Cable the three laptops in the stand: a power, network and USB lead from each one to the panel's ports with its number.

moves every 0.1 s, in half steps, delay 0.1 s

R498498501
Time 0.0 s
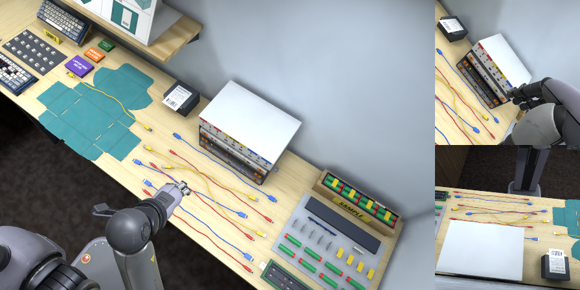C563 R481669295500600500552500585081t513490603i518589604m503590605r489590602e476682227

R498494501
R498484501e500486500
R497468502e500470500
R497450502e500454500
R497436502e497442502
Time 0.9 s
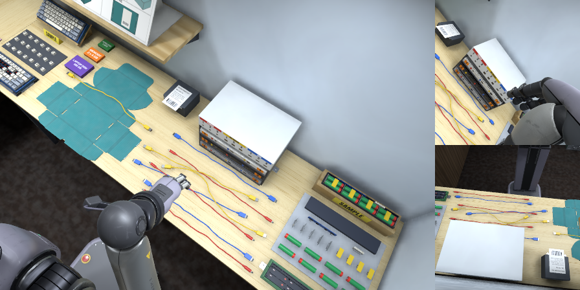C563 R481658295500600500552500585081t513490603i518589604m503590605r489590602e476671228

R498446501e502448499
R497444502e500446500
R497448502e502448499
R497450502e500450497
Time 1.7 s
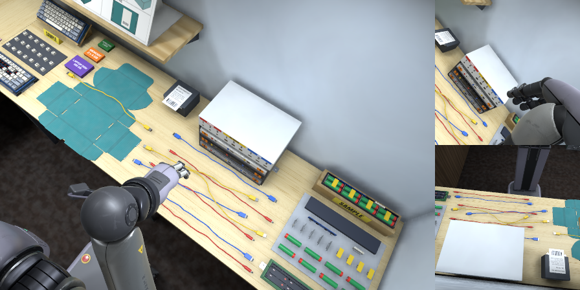C563 R481641295500600500552500585081t513490603i518589604m503590605r489590602e476654227

hold
hold
B504498505
B514491519
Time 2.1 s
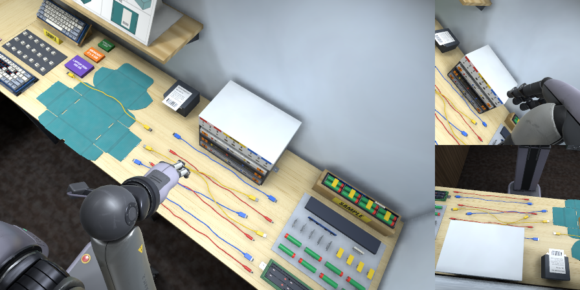C563 R481640295500600500552500585081t513490603i518589604m503590605r489590602e476654227

B528483536
B538478548
B541477551
R501500506 B535480543
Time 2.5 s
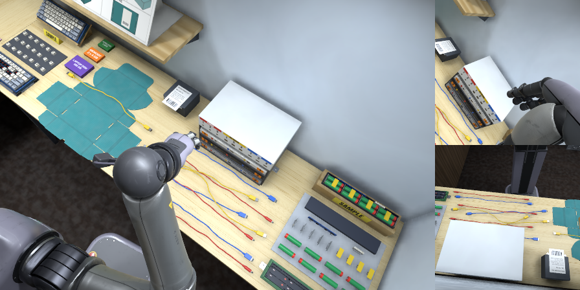C563 R489640314500600500542500591081t513490603i518589604m503590605r489590602e489654243

B522487528
hold
hold
hold
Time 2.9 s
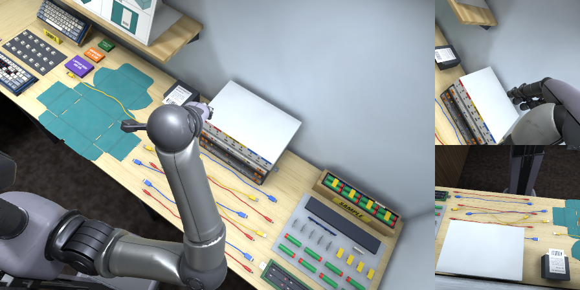C563 R493640327500600500535500594081t513490603i518589604m503590605r489590602e500653259

hold
hold
hold
hold
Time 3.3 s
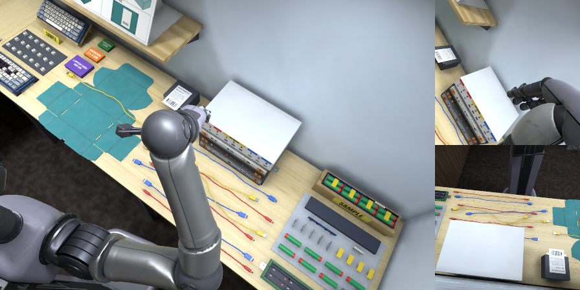C563 R492640326500600500536500593081t513490603i518589604m503590605r489590602e500654259

hold
hold
hold
hold
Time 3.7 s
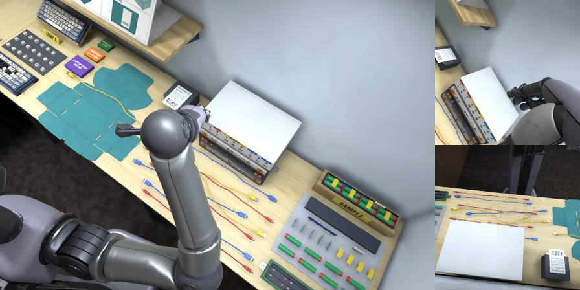C563 R492640326500600500535500593081t513490603i518589604m503590605r489590602e500653259

E495502
E473510
E441522
E410535
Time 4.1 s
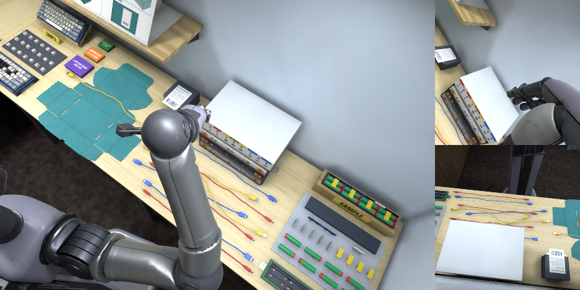C563 R492640326500600500536500593081t513490603i518589604m503590605r489590602e500653259

E392542
E392542
E412534
E446521
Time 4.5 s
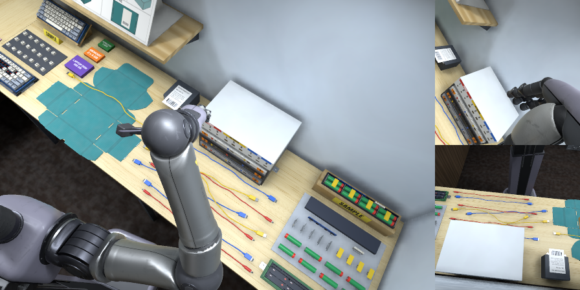C563 R492640326500600500536500593081t513490603i518589604m503590605r489590602e500653259

hold
hold
hold
hold
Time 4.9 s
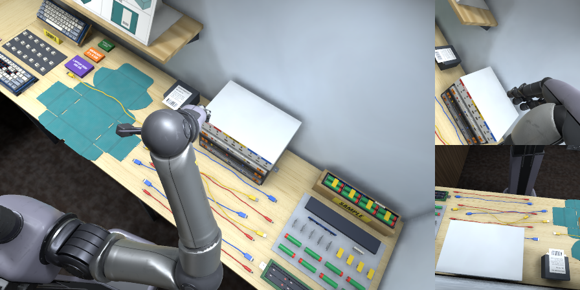C563 R492640326500600500535500593081t513490603i518589604m503590605r489590602e500653259

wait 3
Ri499500500m500493500r500498500
Ri497500500m500474495r500479500
Ri496500500m501455478r501453487
Ri496500500m502455461r502449465
Rm501472463r502465454
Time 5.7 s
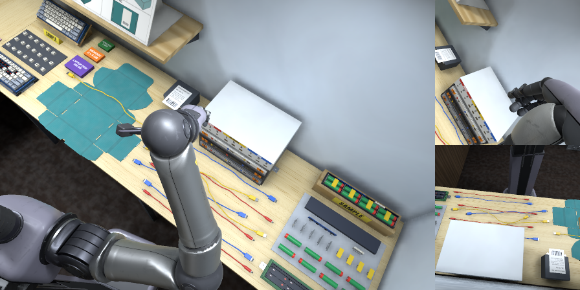C563 R492640326500600500535500593079t513490603i516589604m503574604r489579603e500653259

Rr501488467
Rr501498484
Rm500500497r500500495
hold
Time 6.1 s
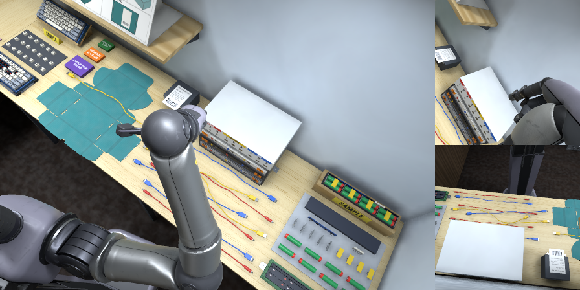C563 R492640326500600500536500593060t513489603i513588604m505537564r491534559e500653259

R497502505
R497508514497498501500
R497518526496498500500
R499530540493496501500
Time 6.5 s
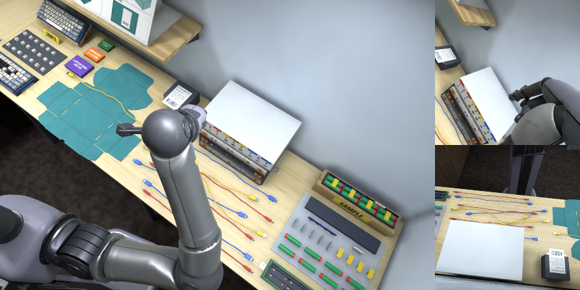C563 R492641327500600500535500594060t513489603i513588604m505537562r491534556e500653259

R501544553490494501500e499492511
R503558565487492502500e498490512
R504574573486492504500e496488516
R507592579485492503500e497488521
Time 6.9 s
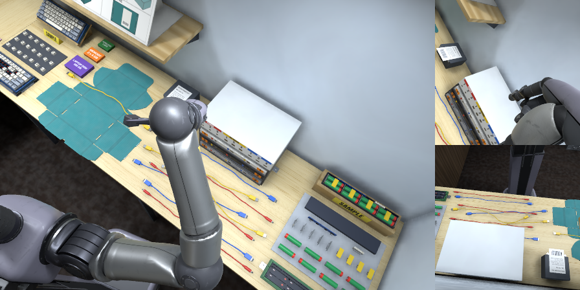C563 R492646333499600495533505594060t513489603i513588604m505537562r491534556e500652261

R510610581484492505500e497490521
R515628577482494504500e497488526
R520646568481496506500e496490528
R527662556481496506500e496490528
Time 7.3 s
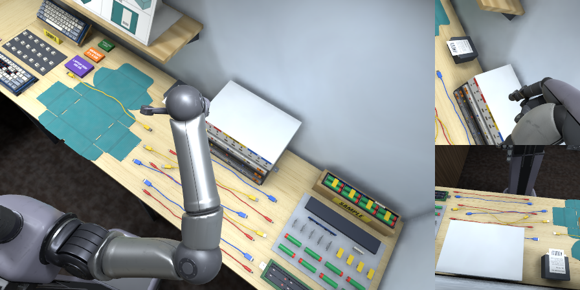C563 R494664347497599484528516595060t513489603i513588604m505537562r491534556e499650265

R535674540481498506500e495490529
R544684520480502503500e495490529
R552690497480504503500e495490529
R561690472481508501500e495490529
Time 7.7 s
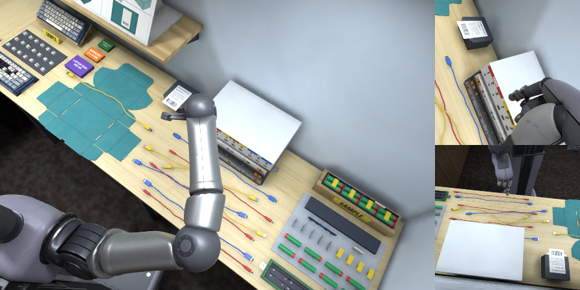C563 R500693355494596473526528592060t513489603i513588604m505537562r491534556e498648270

R569686449482510499500e494490528
R567680432488510498500e492490532
R560670423495512497500e488488539
R556654419503512495500e487486545
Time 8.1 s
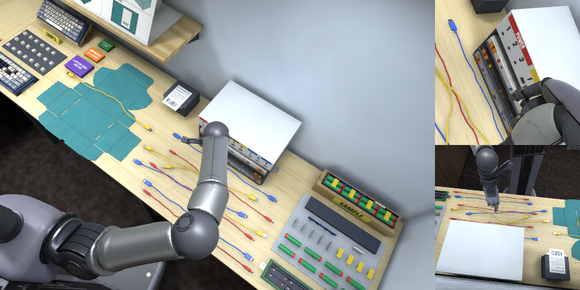C563 R511724348492592463530538588060t513489603i513588604m505537562r491534556e497646275

R560632412508516490500e485486549
R570604401511518483500e483488548
R581578394511518476500e481488547
R590548390510516469500
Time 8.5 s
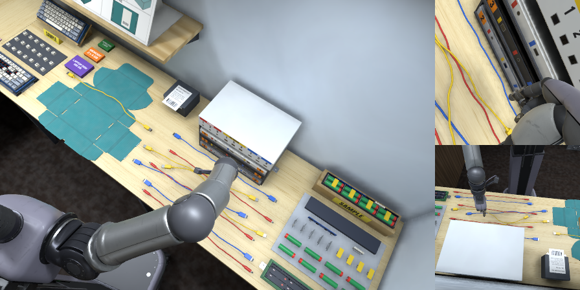C563 R519746336492593465537536586060t513489603i513588604m505537562r491534556e495644283

R594522390508514464500
R595498392509512459500e480492544
R591480400507510458500
R584464409505506457500
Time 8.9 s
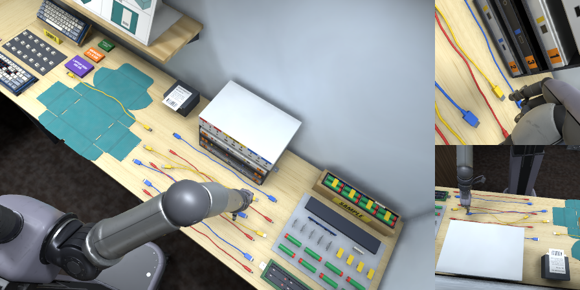C563 R535755318505595471550523584060t513489603i513588604m505537562r491534556e492643290

R574456422503504461500
R563452434501502464500
R551454448500502470500e488500526
R538460459500500475500
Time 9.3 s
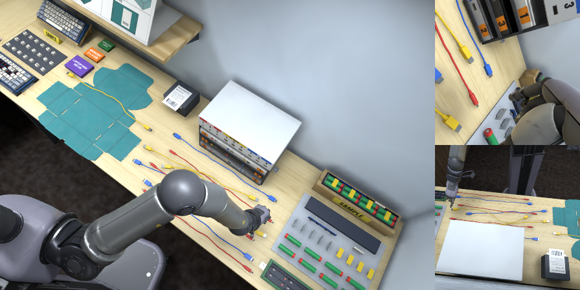C563 R551749302528592473557507582060t513489603i513588604m505537562r491534556e490642295

R523472474501500482500
R510482485
R504492493
hold
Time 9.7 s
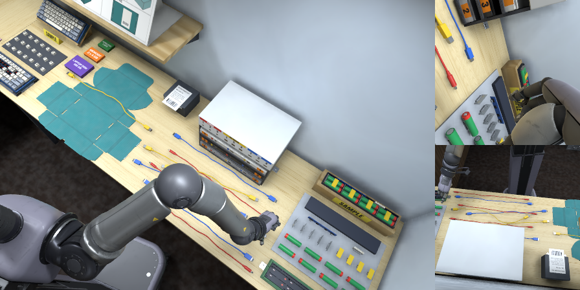C563 R556744297537589474557500582060t513489603i513588604m505537562r491534556e488642297

R499498502498500499500
hold
R497498501
R499504502t500505501i500495501
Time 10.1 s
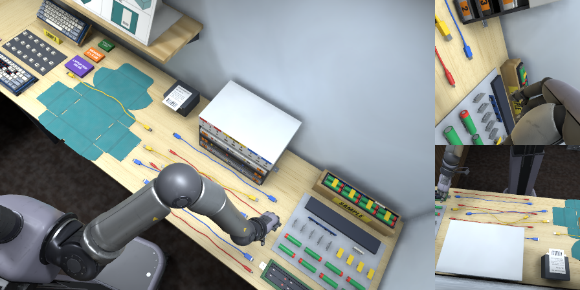C563 R557743296538588473557500582060t513489603i513588604m505537562r491534556e488642298

R505528512t500509500i500489496
R516556525t500512496i500488492
R525586538t500513489i500491489
R531606547t500512487i500492488
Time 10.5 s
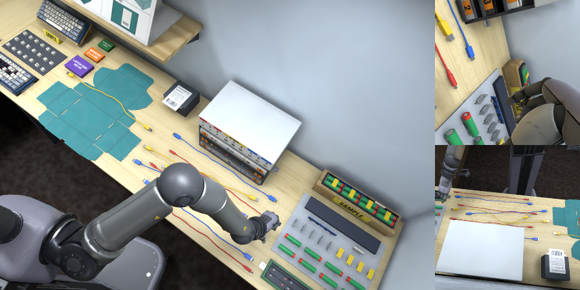C563 R558747298539588473557500582046t513498604i513576603m505537562r491534556e490645300

R534616550t500511490i500490493
R532612550t501511495i501489496
R527598542t501510498i501491499
R518576533t501505499i501495500
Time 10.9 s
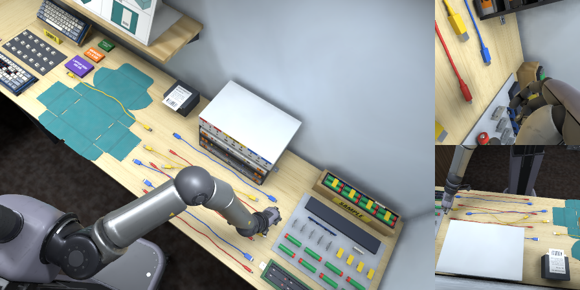C563 R563763305538588473557501582028t513511592i513566592m505537562r491534556e495663305

R510546519i500495500
hold
Ri500497500
Rt500503500
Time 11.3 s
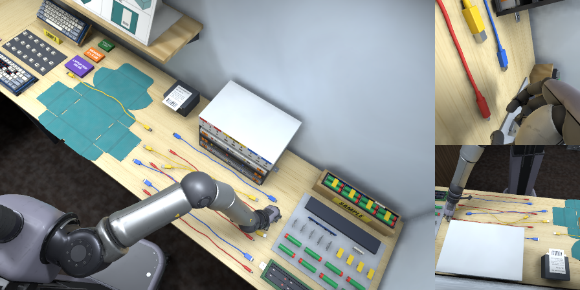C563 R567775310538588473558500582017t514518590i514559592m505537562r491534556e497674306

Rt500504500
Rt500504500
Rt500505499i501494498m500500499r500500499
Rt500501500i500499500m501500500r500499500
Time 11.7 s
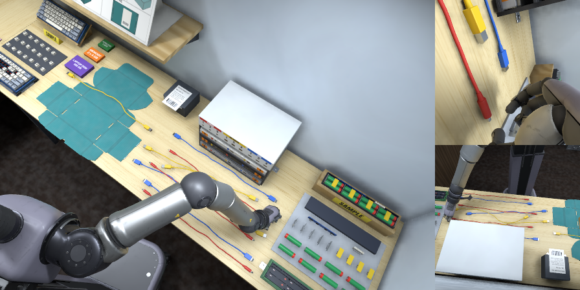C563 R567776310538588473558500582014t514520590i514557592m505537562r491534556e497674306

R497494501t500505499i501494498m500500499r500500499
Rt500499501i499503501m500500501r500500501
hold
Ri499504501
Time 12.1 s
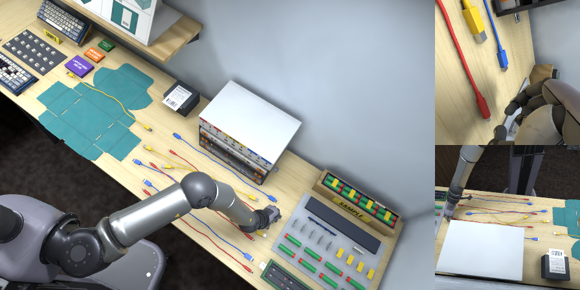C563 R567775310538588473557500582008t514524590i515553591m505537562r491534555e497674306

Rt500499500
Rr500500499
hold
R496500503497500496500
R493504508491500488500
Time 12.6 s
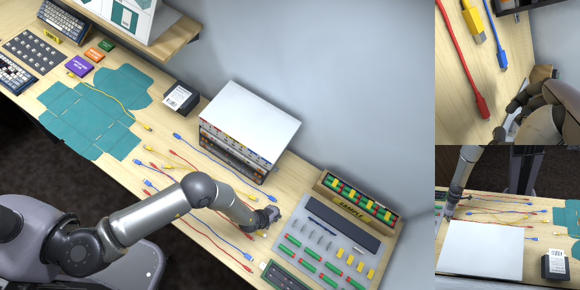C563 R566775310538588473557500582012t514522591i514557592m505537563r491534555e497674306

R490508510487500482500
R489510512483500477500
R489510512482500474500
R490510510484500475500
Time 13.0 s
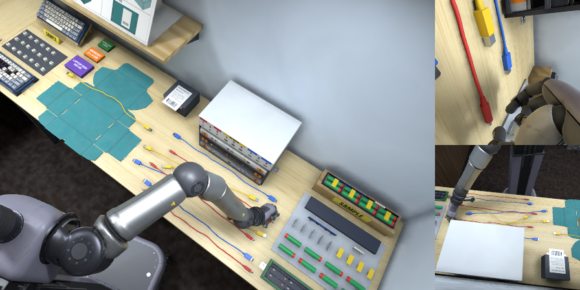C563 R566777312547582466557501582012t514522591i514557592m505537563r491534555e492678314

R491510509486500476500
R493510508487502482500
R494512506
R495512504497500494500
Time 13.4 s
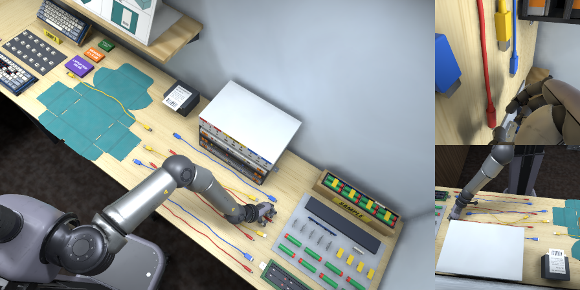C563 R565778313556573461558500582012t514522591i514557592m505537563r491534555e483687323

R496512503
R497512501
R498512499
R498508499
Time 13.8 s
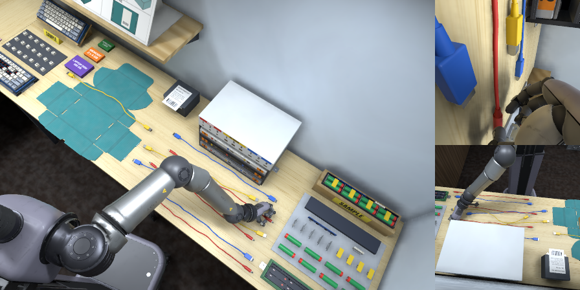C563 R565780313558571459558500582012t514522591i514557592m505537563r491534555e481691324

R498506499
R498504499
R498504499
R498504499
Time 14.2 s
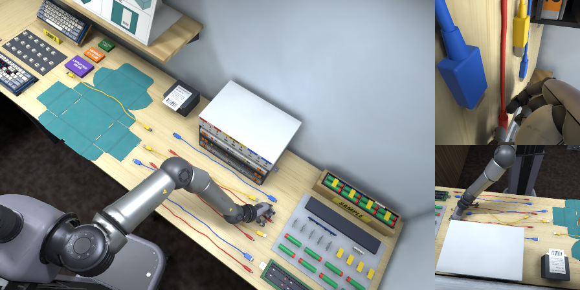C563 R565782313558571460558500582012t514522590i514557592m505537563r491534555e481693324

R498506499
R498498499
Ri500499500
hold
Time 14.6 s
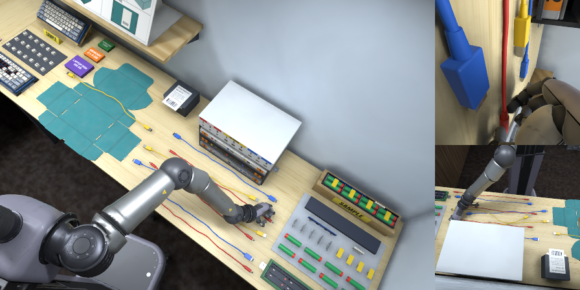C563 R565782313558571460558500582012t514523590i514557592m505537563r491534555e481693324

hold
Rt501499500
hold
Rt501499501
R497500501498500499500t501500501
R497502501
R498504499
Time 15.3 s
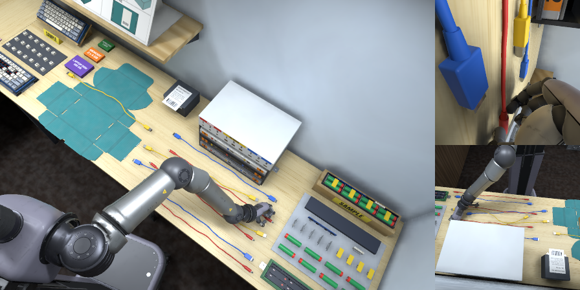C563 R565782313558571459558500582012t514522590i514556592m505537563r491534555e481693324

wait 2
Rt501501500i500498500
Rt501505500i501495500
R498502499
hold
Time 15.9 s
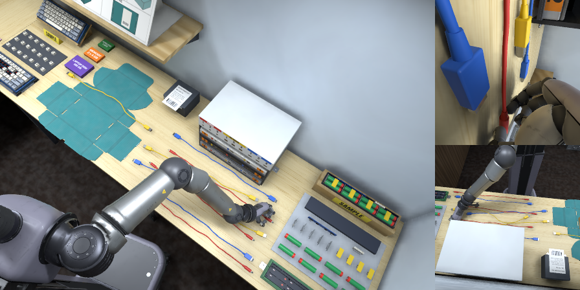C563 R565782314558570459558500582009t514524590i514555592m505537563r491534555e481693324

Ri501495500
Ri500495500
Rt500496500
Ri500495500
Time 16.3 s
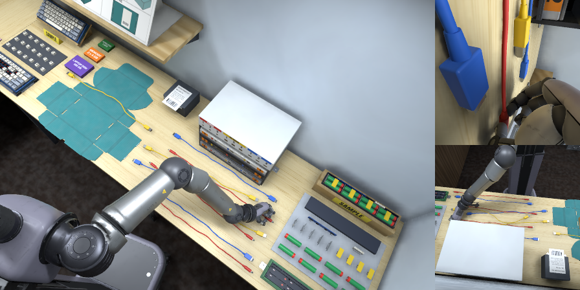C563 R565782314558570459558500582004t514527590i515552592m505537563r491534555e481693324

Ri501495500
Ri501495500
Ri500495500
Ri500495500
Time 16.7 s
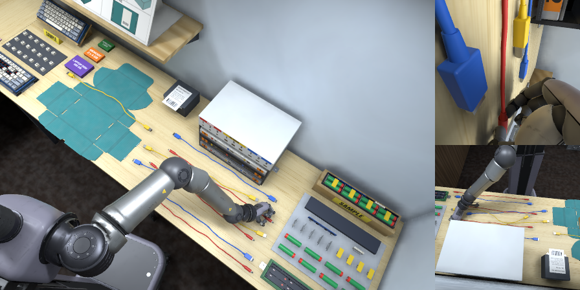C563 R565782314558570459558500582007t514523590i515548592m505537563r491534555e481693324

Ri500495499
Rt500501500i500498499
Rt501507498i501494497m500500498r500500499
Rt501512496i502490494m500500497r500500497
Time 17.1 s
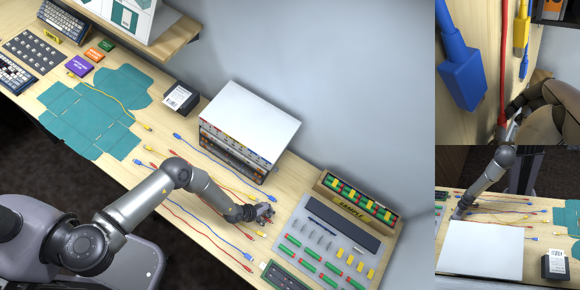C563 R565782314558570459558500582005t514523590i516546591m505537562r491534555e481693324

Rt502513495i503488493
Rm500500497
Rt502512494i503487492m500500497r500500498
R498498499r500500498
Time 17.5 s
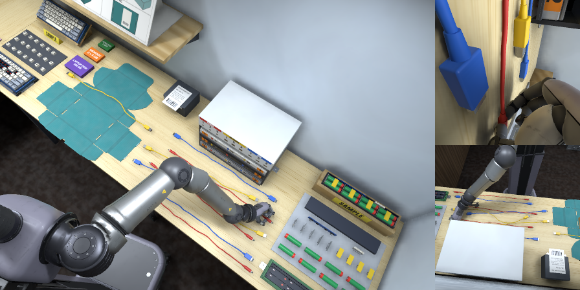C563 R565782314558570459558500582002t514526590i516545591m505537559r491534552e481693324

R498490499m500500497r500500498
R496476498
R496460503t501510495i502489494m500500498r500501498
R489450508500492500500t500506497i501493496m500500498
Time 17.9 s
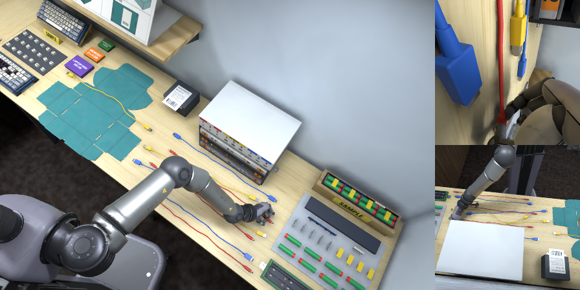C563 R565780313558571459558500582002t515526591i516545592m505537556r491534550e481692324

R480448516498480499500i501494497m500500498r500501498
R468448526500466500500r500501498
R458450534500458500500m500501498
R450454541500454500500
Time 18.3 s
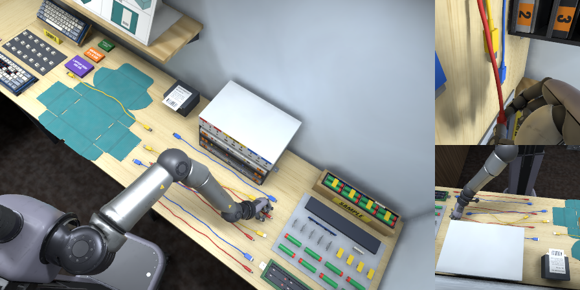C563 R562773316561570464550501587002t515526591i516545592m505537554r491535548e480683326

R445460547500452500500
R440468552500452500500
R436474554500452500500
R435480556500452500500
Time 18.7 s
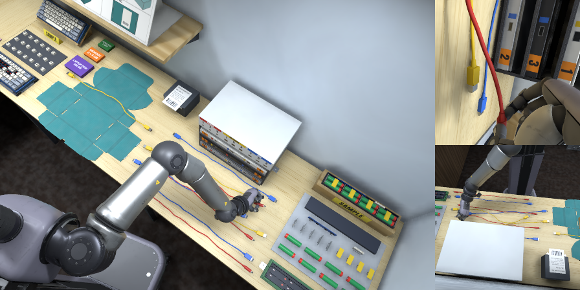C563 R554766324569570482525501597003t515526591i516545592m505538552r491536547e478676327

R434484558500452500500
R432488558499452502500
R431492560501452503500
R428494561501452503500
